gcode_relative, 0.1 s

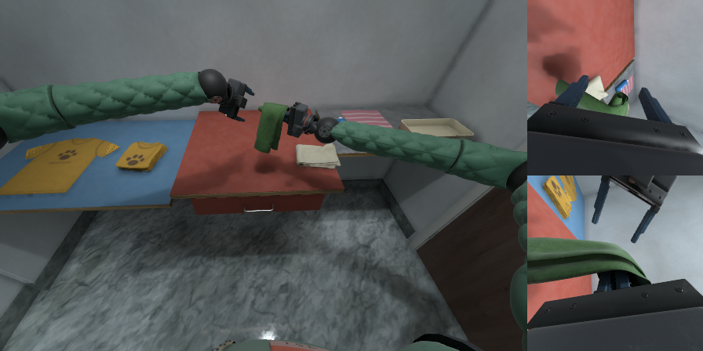R 839 -82 434, 58 82 3, -1 -2 100, 4. L 862 21 450, 66 -42 -63, 49 -40 78, 90. Base. Head -3 45. Camera 147 -6 809, 70 -4 -71, -5 -100 0

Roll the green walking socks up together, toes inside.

T1 G91 G1 X2.8 Y-1.2 Z-5.8 A6.2 B9.8 C-0.9 S0.0
T2 G91 G1 X-6.9 Y-3.4 Z-3.4 A-0.8 B-0.5 C-0.6 S90.0
